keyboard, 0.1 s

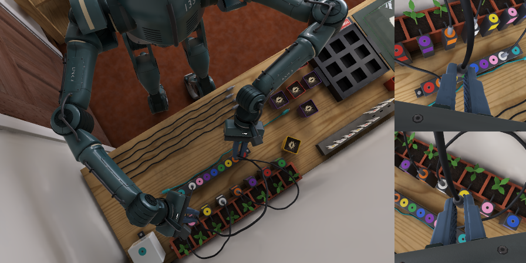R 9 799 -132, 59 78 -20, -31 0 -95, 11. L 151 823 55, -4 76 -65, -100 -1 5, 11. Base. Camera 1040, 2 99 15, 100 -2 0

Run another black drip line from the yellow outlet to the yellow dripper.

R> d9 f19 s1 e3 x11 L> a2 f24 s4 q2 x11
